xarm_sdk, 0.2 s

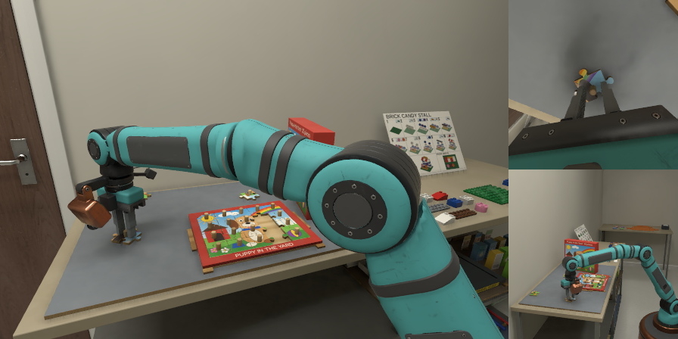R 537 753 31, 0 0 -100, -43 -90 0, 28. Camera -70 429 400, 95 0 -31, 0 -100 1
arm.set_servo_cartesian([537.4, 753.1, 31.0, 179.9, 0.2, -25.2])
arm.set_gripper_position(218)

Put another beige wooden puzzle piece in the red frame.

arm.set_servo_cartesian([537.0, 753.6, 31.2, 179.9, 0.2, -25.3])
arm.set_gripper_position(2)
